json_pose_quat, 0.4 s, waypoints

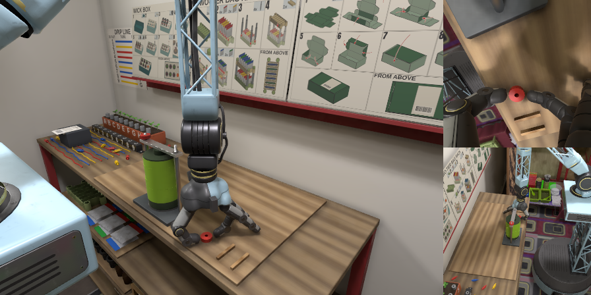R 479 10 796, 0 0 -100, 90 -43 0, 35, tips 0 -31 158, 30 124 157, 0 28 160, -30 124 157. Base. Camera 81 -400 1275, 69 62 -38, 66 -75 -2
{"arm": {"position": [0.479, 0.010, 0.796], "rotation": [0.001, -0.846, -0.534, -0.002], "gripper": 0.035, "thumb": [0.000, -0.031, 0.158], "index": [0.030, 0.124, 0.157], "middle": [0.000, 0.028, 0.160], "ring": [-0.030, 0.124, 0.157]}, "base": [0.000, 0.000, 0.000]}

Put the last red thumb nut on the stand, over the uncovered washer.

{"arm": {"position": [0.479, 0.010, 0.792], "rotation": [0.000, -0.846, -0.534, -0.002]}, "base": [0.000, 0.000, -0.001]}
